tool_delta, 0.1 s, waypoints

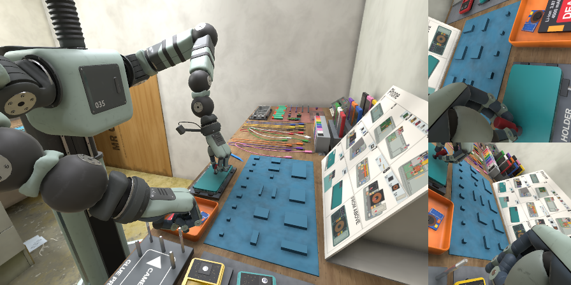R -70 287 297, 18 98 10, 87 -21 46, 0, tips 18 37 68, 15 39 104, 5 36 63, -9 34 56. L -13 335 602, -12 97 22, -63 -25 74, 5, tips 11 -29 105, 19 -47 104, 5 -47 105, -9 -36 47. Base. Camera 381, -2 38 93, 100 6 0

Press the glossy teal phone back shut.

R500500500t500500500i500501500m500500500r500500501 L500494500484500501495t503485495i499504498m500504499r500500500 B500500500
